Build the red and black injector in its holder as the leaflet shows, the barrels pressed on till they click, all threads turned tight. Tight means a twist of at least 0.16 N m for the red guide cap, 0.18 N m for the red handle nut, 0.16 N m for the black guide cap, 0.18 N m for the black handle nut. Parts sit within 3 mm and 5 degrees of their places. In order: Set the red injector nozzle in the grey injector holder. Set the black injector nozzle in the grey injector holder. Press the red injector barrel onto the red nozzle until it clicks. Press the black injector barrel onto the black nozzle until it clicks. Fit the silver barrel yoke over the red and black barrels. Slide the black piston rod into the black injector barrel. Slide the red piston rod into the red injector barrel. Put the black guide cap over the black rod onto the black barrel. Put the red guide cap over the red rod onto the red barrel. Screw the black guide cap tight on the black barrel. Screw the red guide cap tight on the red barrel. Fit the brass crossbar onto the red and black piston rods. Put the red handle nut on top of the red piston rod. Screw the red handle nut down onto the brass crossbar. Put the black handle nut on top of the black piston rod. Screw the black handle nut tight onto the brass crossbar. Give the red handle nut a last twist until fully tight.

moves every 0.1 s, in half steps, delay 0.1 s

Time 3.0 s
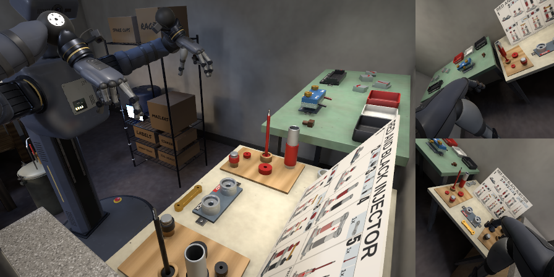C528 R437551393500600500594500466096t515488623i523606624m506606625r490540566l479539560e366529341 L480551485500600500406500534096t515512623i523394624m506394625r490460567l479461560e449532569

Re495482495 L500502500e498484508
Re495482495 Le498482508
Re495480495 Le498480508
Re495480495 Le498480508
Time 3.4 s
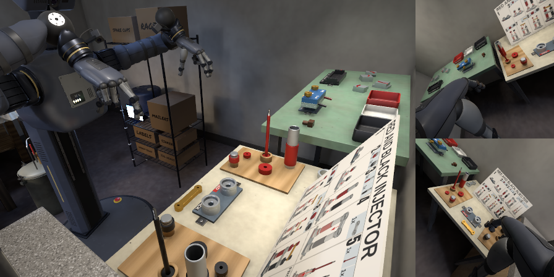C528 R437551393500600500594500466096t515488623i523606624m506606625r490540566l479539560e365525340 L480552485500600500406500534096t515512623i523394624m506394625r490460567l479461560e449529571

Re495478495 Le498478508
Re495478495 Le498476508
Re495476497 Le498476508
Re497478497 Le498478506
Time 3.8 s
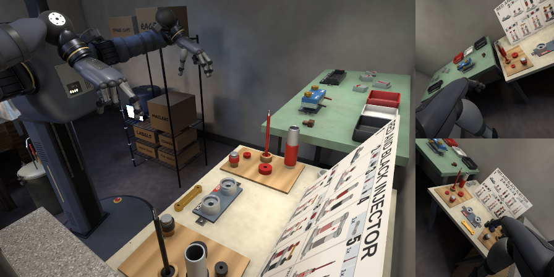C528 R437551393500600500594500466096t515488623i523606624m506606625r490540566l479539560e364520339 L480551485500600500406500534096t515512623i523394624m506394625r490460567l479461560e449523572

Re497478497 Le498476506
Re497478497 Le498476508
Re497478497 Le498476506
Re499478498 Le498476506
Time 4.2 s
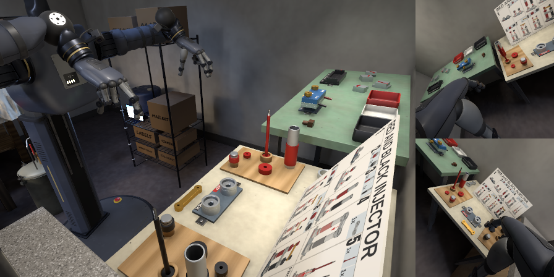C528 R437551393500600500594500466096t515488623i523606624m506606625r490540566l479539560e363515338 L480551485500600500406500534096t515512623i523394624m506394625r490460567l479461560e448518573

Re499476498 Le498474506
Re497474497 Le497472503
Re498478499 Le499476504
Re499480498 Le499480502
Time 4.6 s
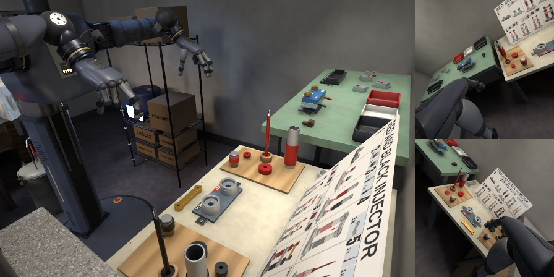C528 R437551393500600500594500466096t515488623i523606624m506606625r490540566l479539560e363510338 L480552485500600500406500534096t515512623i523394624m506394625r490460567l479461560e448512574

Re499476498 Le499476502
Re500474500 Le499472502
Re500476500 Le499474502
Re499480498 Le498480499
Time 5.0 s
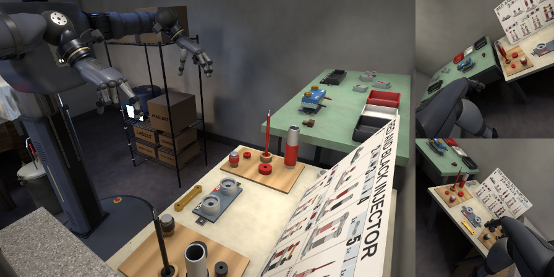C528 R437551393500600500594500466096t515488623i523606624m506606625r490540566l479539560e363505337 L480551485500600500406500534096t515512623i523394624m506394625r490460567l479461560e448507575

Re500480500 Le498476501
Re500476500 Le498472501
Re502474501 Le498472501
Re502474501 Le498472499
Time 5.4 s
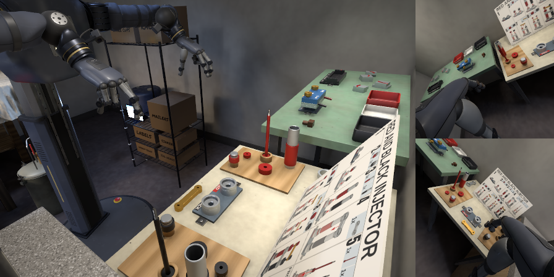C528 R437551393500600500594500466096t515488623i523606624m506606625r490540566l479539560e363500337 L480552485500600500406500534096t515512623i523394624m506394625r490460567l479461560e447502575

Re502474501 Le501472498
Re502478501 Le501476498
Re502482501 Le498480499
Re501480502 Le499480498
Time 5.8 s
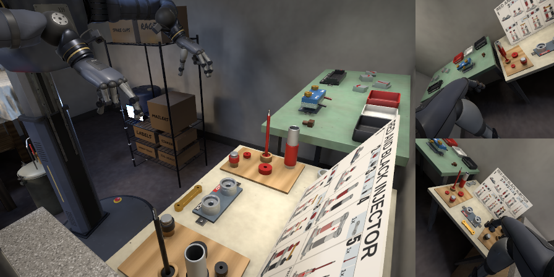C528 R437551393500600500594500466096t515488623i523606624m506606625r490540566l479539560e363494337 L480552485500600500406500534096t515512623i523394624m506394625r490460567l479461560e447496575

Re501480502 Le501480498
Re502484501 Le501482498
Re502486501 L500498500e501484498
R500498500e502486501 Le500486500
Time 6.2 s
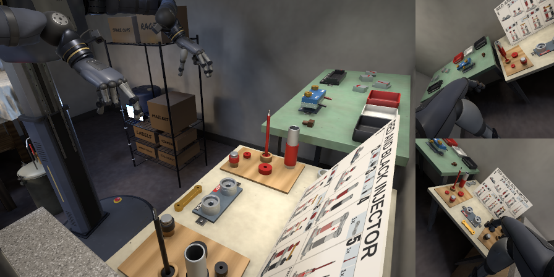C528 R437551393500600500594500466096t515488623i523606624m506606625r490540566l479539560e364490338 L480552485500600500406500534096t515512623i523394624m506394625r490460567l479461560e448491574

Re502488501 Le499490498
Re499490502 L498498501e501490498
Le500488500
R498498499e500494500 Le500492500
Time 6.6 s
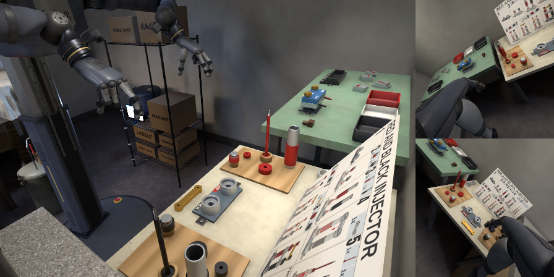C528 R437551393500600500594500466096t515488623i523606624m506606625r490540566l479539560e364487338 L480551485500600500406500534096t515512623i523394624m506394625r490460567l479461560e448489574

Re500494500 Le500496500
hold
Re500498500 Le500498500
hold
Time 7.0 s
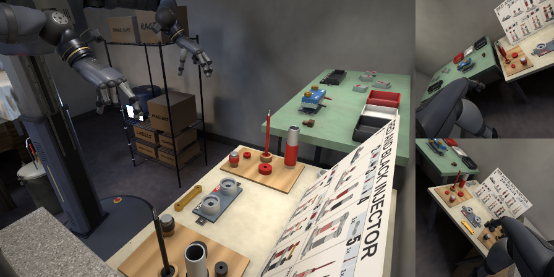C528 R437551393500600500594500466096t515488623i523606624m506606625r490540566l479539560e364487338 L480551485500600500406500534096t515512623i523394624m506394625r490460567l479461560e448488574

hold
hold
B500500503
B500500514
B500500531
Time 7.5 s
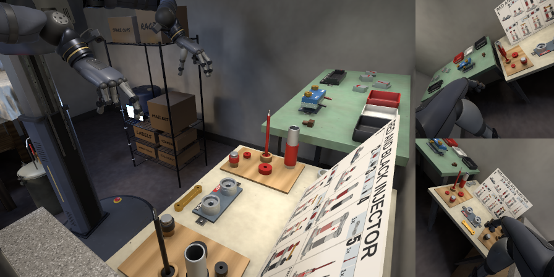C528 R437551393500600500594500467096t515488623i523606624m506606625r490540566l479539560e364486338 L480551486500600500406500533096t515512623i523394624m506394625r490460567l479461560e447488574

R501500504 L501500504 B500500547
R502498507 B500500558
R503498505 B500500563
B500500562
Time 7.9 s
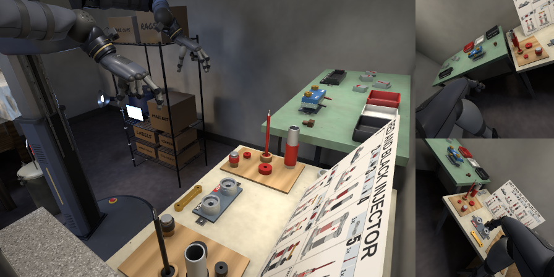C528 R447551405500600500598500479096t515488623i523606624m506606625r490540566l479539560e382487342 L478551503500600500402500521096t515512623i523394624m506394625r490460567l479461560e434487586

L498498499 B500500555
B500500542
B500500525
R499500498 B501500509
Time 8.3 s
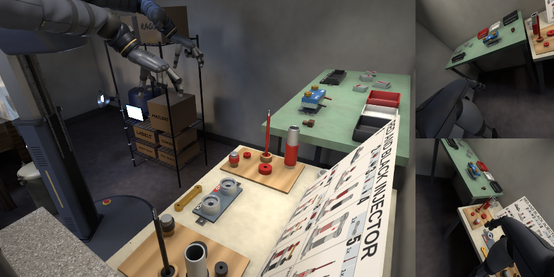C528 R458551425500600500600500496096t515488623i523606624m506606625r490540566l479539560e405486350 L471551526500600500400500504096t515512623i523394624m506394625r490460567l479461560e414487599

R499500496 L502500494 B507500500
B516500498
B526500499
B536500500
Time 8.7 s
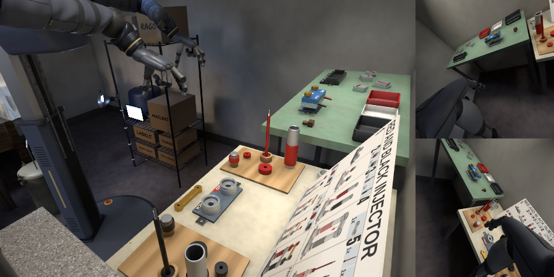C528 R462550425500600500600500497096t515488623i523606624m506606625r490540566l479539560e410486350 L474551526501600500400501503096t515512623i523394624m506394625r490460567l479461560e416488600

L508504502 B545500500
B552500499
B557500499
B561500499
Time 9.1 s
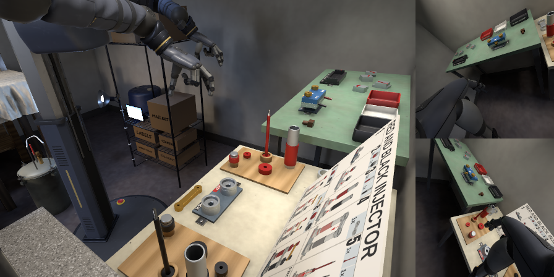C528 R484551424500600500600500497096t515488623i523606624m506606625r490540566l479539560e429486350 L496551525500600500400500503096t515512623i523394624m506394625r490460567l479461560e435488599

B565500500
B567500500
B566500500
B564500499
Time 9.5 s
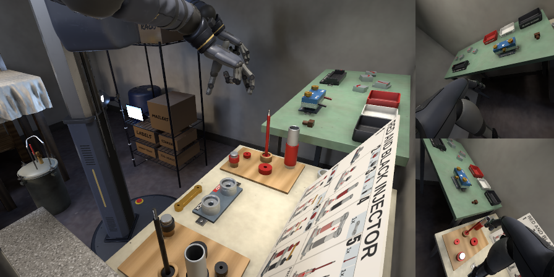C528 R513551423500600500600500497096t515488623i523606624m506606625r490540566l479539560e457486349 L525551524500600500400500503096t515512623i523394624m506394625r490460567l479461560e463488598

B561500499
B557500499
B551500500
B543500500
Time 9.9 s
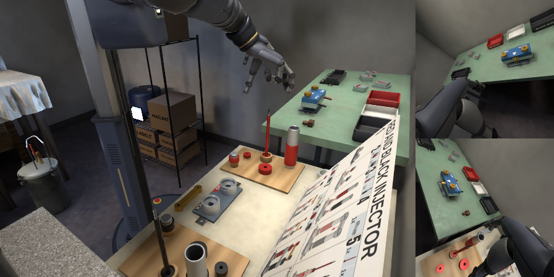C528 R539551422500600500600500496096t515488623i523606624m506606625r490540566l479539560e484486348 L552551523500600500400500503096t515512623i523394624m506394625r490460567l479461560e491488597

B534500500
B525500500
B515500500
B505500499
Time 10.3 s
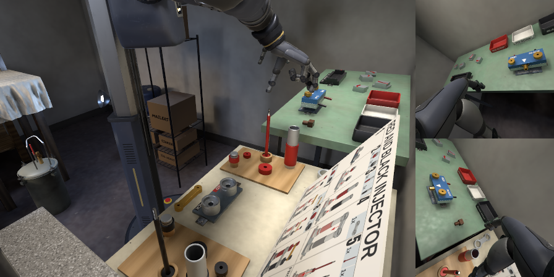C528 R554551421500600500600500496096t515488623i523606624m506606625r490540566l479539560e500486347 L566552523500600500400500503096t515512623i523394624m506394625r490460567l479461560e507488597

B500500494
B499500486
B500500476
R501502496 L503500497 B500500466
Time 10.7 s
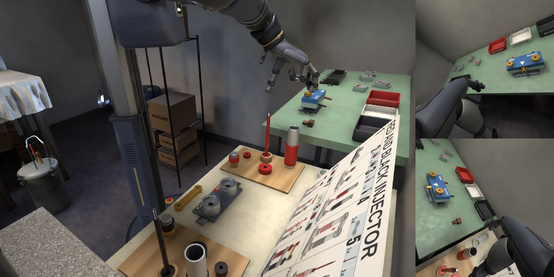C528 R551551418500600500600500494096t515488623i523606624m506606625r490540566l479539560e499486346 L567551519500600500400500506096t515512623i523394624m506394625r490460567l479461560e510488595

B500500457
B500500450
B500500443
L498498499 B500500437
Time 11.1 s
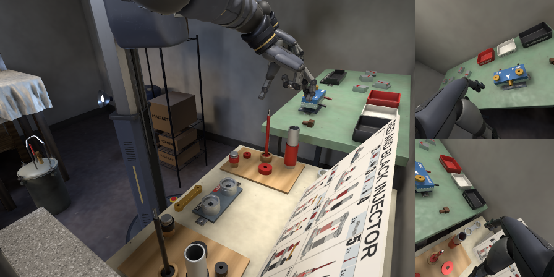C528 R543551403500600500598500480096t515488623i523606624m506606625r490540566l479539560e482486340 L573551501500600500402500520096t515512623i523394624m506394625r490460567l479461560e525488586

R498500499 L501500498 B500500432
B500500427
B500500424
B500500422
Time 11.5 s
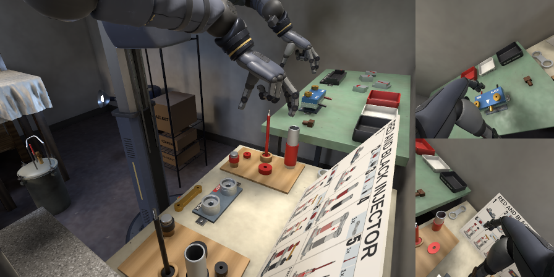C528 R525551383500600500591500459096t515488623i523606624m506606625r490540566l479539560e453486334 L576551472500600500409500541096t515512623i523394624m506394625r490460567l479461560e547488566

R498498499 B500500421
B500500420
B500500421
B500500424
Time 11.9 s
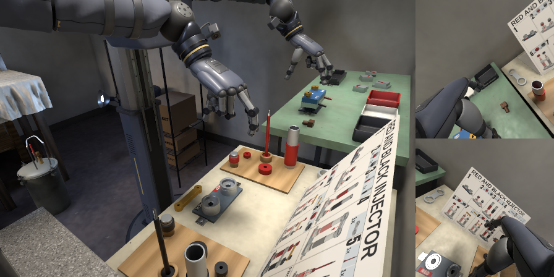C528 R501551366500600500579500438096t515488623i523606624m506606625r490540566l479539560e419486336 L571551440500600500421500562096t515512623i523394624m506394625r490460567l479461560e566488538

B500500428
B500500433
B500500439
B500500445
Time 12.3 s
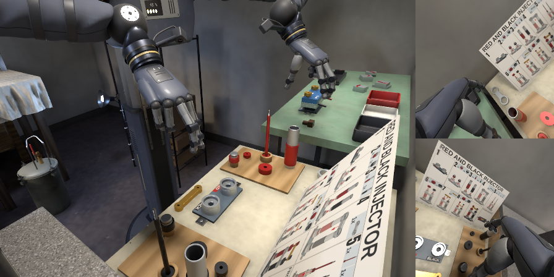C528 R476551355500600500564500423096t515488623i523606624m506606625r490540566l479539560e389486345 L561551413500600500436500577096t515512623i523394624m506394625r490460567l479461560e577488508

B500500452
L501500502 B500500461
R502500501 B500500470
B500500478
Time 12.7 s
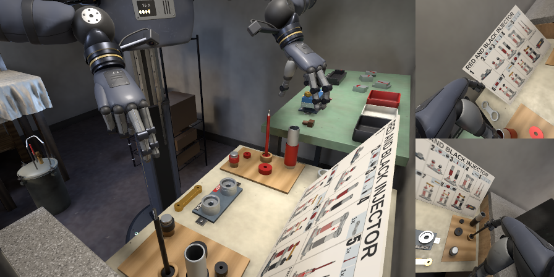C528 R459551352500600500552500415096t515488623i523606624m506606625r490540566l479539560e370486354 L551551397500600500448500585096t515512623i523394624m506394625r490460567l479461560e581488488

R503500503 L501500502 B500500487
L501500502
L501500502
hold
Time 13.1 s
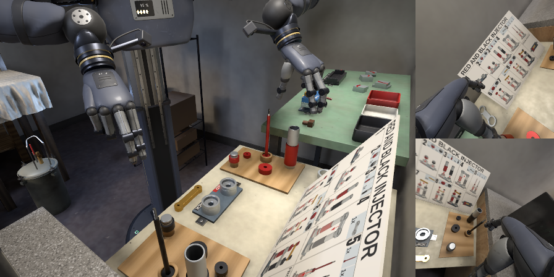C528 R456551352500600500549500413096t515488623i523606624m506606625r490540566l479539560e365487357 L549551394500600500451500587096t515512623i523394624m506394625r490460567l479461560e582488482

hold
hold
R504522499500494500500t500502501i500496501m500498500 L485514508500506500500t500498501i500504501m500502500
R513546499500488500500t500510501i500486501m500489500 L473530517500512500500t500490501i500514501m500511500
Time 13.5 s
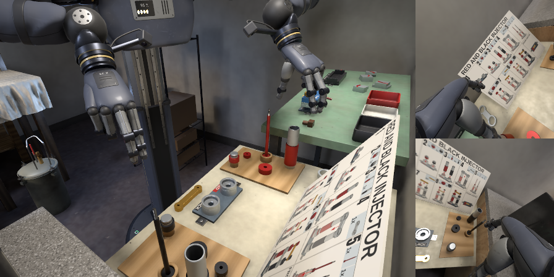C528 R456551352500600500550500413096t515488623i523605624m506606625r490540566l479539560e365487357 L549551394500600500451500587096t515512623i523395624m506394625r490460567l479461560e582488482

R518570501500484500500t500511501i500486501m500488500 L460544524500520500500t500489501i501514501m500512500
R521584499500480500500t500513501i501489500m500488500 L450554530500524500500t500487501i501511500m500512500
R523592498500476500500t500512500i501489500m500488500e526534497 L443562534500526500500t500488500i500511500m500512500
R523594498500476500500t500512500i500489500m500488500e526534497 L441562536500528500500t500488500i500511500m500512500
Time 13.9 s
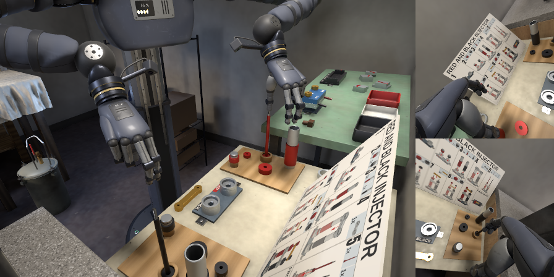C528 R460568351499600500561501421074t515502625i524589626m506592625r490540566l479539560e368493357 L539562400500600500465500594074t515498625i524411626m506408625r490460567l479461560e581492484

R523592498499478498500t500511500i500489500m500488500e529538500 L440562538500528500500t500489500i500511500m500512500
R521584499499480498500t500511500i500494500m500488500 L440564538500528500500t500489500i500506500m500512500
R515564500500484500500t500509500i500495500m500495500 L441564536499528502500t500491500i500505500m500505500
R510544501500488500500t500502500i500496500m500495500 L441562536499528502500t500497500i500504500m500505500
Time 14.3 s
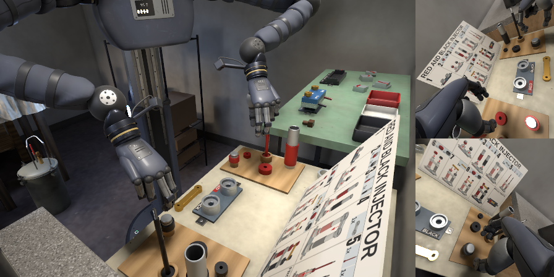C528 R465587351500600500574500432046t515516625i524577626m506576625r490540566l479539560e375501356 L526576408500600500486500599046t515484625i524423626m506424625r490460567l479461560e579499484

R506522500t500503500 L445558535500526500500t500497500e490532491
Rt500504499i500497499m500497499l500500499 L450554532500524500500t500496499i500503499m500503499r500500499l500500499e489530489
Rt501516497i499492498m500492498r500501498l500500498 L461542523500518500500t501484497i499508498m500508498r500500497l500500498e489526493
Rt500501500i500501500m501500500r500501500l501500500 L473528516500512500500t500499500i500499500m501500500r500499500l501500500e493518496
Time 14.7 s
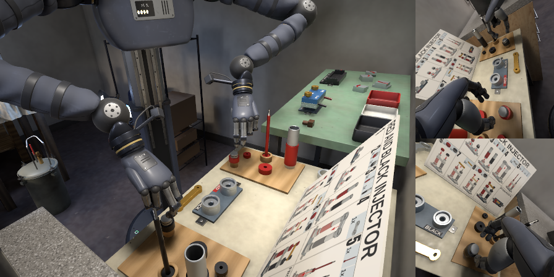C528 R466591351500600500576500435036t515521624i524572625m506573625r490540566l478539559e377504356 L514589416500600500506500600036t515479624i524428625m506427625r490460566l478461559e577507483

Ri500503501m500502501 L487514509t499504501i500497501r500500501
Rt499493501m500504501r500500501l500500501 Lm500496501l500500501
Ri500501500 Li500499500
Lt500501500
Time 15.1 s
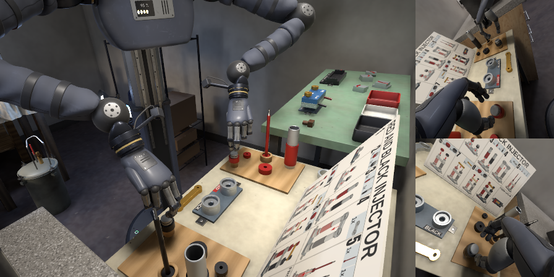C528 R466591351500600500576500435037t515522624i524573626m506573625r490541566l479539560e377504356 L512592417500600500509500600036t515479624i524427626m507427625r490460566l479461560e575509482

L500502500
L501514498
L501526498
L501532498
L500530500
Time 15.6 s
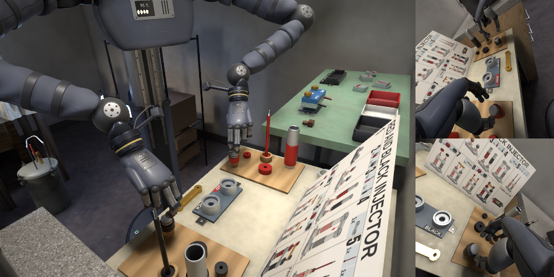C528 R466591351500600500576500435038t515521624i524573625m506573625r490540566l478539560e377504356 L512594417500600500509500600037t515479624i524427625m506427625r490460566l478461560e575511482

L499526502
L502522501
L500512500
hold
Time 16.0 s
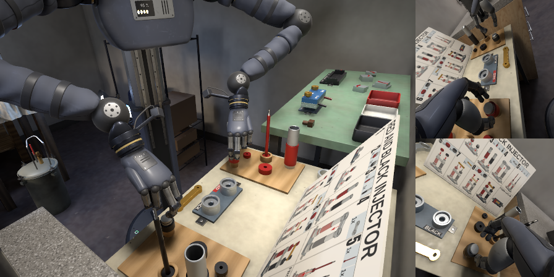C528 R466591351500600500576500435038t515521624i524573625m506573625r490540566l478539560e377504356 L512600417500600500509500600037t515479624i524427625m506427625r490460566l478461560e573514482

hold
hold
L499502502500502500500t500491500i500508500m500508500
Lt500488500i500512500m500512500
L499502502t500498500i500501500m500501500
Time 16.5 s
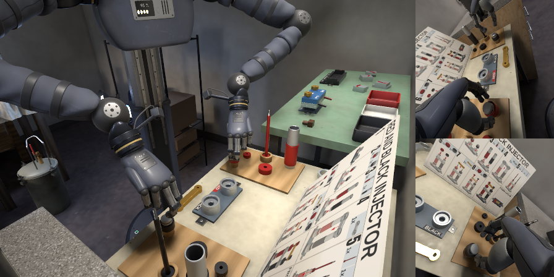C528 R466591351500600500576500435038t515521624i524573625m506573625r490540566l478539560e377504356 L512601417500600500510500600034t515478625i524429625m506429625r490460566l478461560e573514482

Lt501494498i500502499m500502499r500499499l500500499
Lt501488497i499504499m500505498r500500497l501500497
hold
Lt501491498m500507498r500500497l501499497
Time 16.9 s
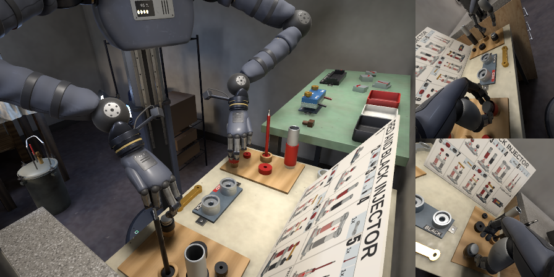C528 R466591351500600500576500435038t515521624i524573625m506573625r490540566l478539560e377504356 L512601417500600500510500600021t515470624i524434625m506433625r490460565l479461558e573515482

Lr500500497
Lr500500497l500500498
L500498500r500500497l500500498
L500484500
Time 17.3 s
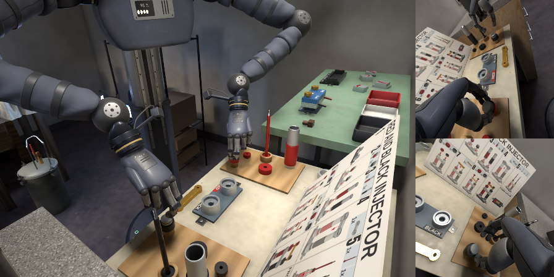C528 R466591351500600500576500435038t515521624i524573625m506573625r490540566l478539560e377504356 L512601417500600500510500600021t515470624i523435625m506433626r490460561l479460555e573514482

L501466496r500499497l500499498e511478497
L501454482499504502500e512470485
L500452463499510502500
L503464436500518500500t500489497i500505498m500508497r499499498l500499498
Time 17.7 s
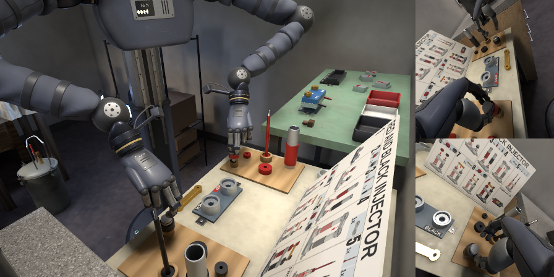C528 R466591351500600500576500435038t515521624i524573625m506573625r490540566l478539560e377504356 L512596416500600500510500599021t515470624i523435625m506433626r490460558l479459553e575511481

L503480418500524500500t500488497i500506498
L504488414500524500500t501487496r500499499
L502490422500520500500t501489497i499504499r500498499e494466424
L502490440500516500500t502487497i499505499m499509497
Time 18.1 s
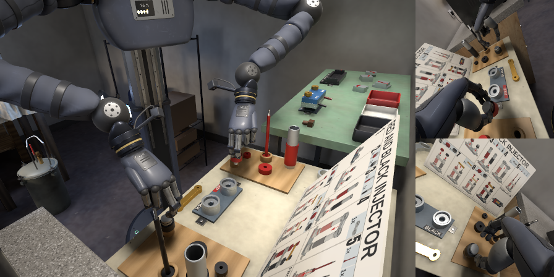C528 R466591351500600500576500435038t515521624i524573625m506573625r490540566l478539560e377504356 L512590399500600500527500596020t514470624i524436625m506433626r490458556l478458551e575504468

L502492461500512500500
R499500502 L501496482t501490497i499504499m500508497
Lt501493498m500504499
hold
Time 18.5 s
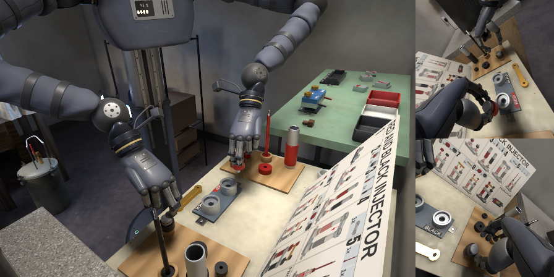C528 R466591351500600500576500435038t515521624i524573625m506573625r490540566l478539560e377504356 L513588390499600500535500594018t515469624i524435625m506436625r490457556l478458551e574499458

Lt501492498m500503499
R500502500 L498502499
R498514499 L482508491
R498528499 L465512482
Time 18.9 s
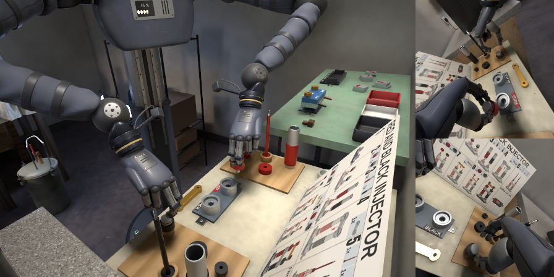C528 R466592351500600500576500435038t515521624i524573625m506573625r490540566l478539560e377504357 L513588390499600500535500594019t515469624i524435625m506436625r490457556l478458551e574499458

R499534498 L465518482
R501530498 L475524487
R500526500 L485526494
R500520500e508506500 L494526500
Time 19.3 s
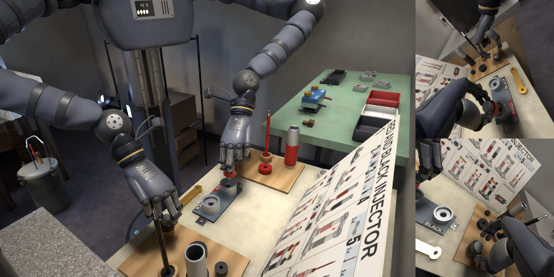C528 R466598351500600500576500435038t515521624i524573625m506573625r490540566l478539560e379508358 L506593386500600500535500594019t515469624i524435625m506436625r490457556l478458551e570505453

R499512502 L501526502
L502526501
L500526500
L498526501t501490497i499505498
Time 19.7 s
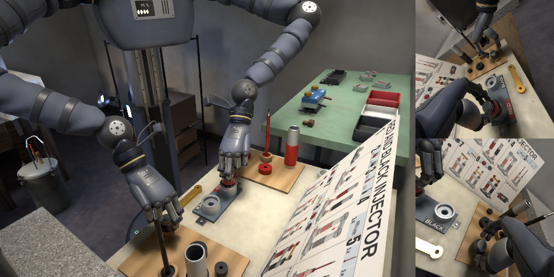C528 R466601351500600500576500435038t515521624i524573625m506573625r490540566l478539560e380509358 L505598386499600500535500594019t515469624i524435625m506436625r490457556l478458551e568509453

Lt500492498i499505499
L501504502
Lt500490497
Lt501488496i499506498m500503499
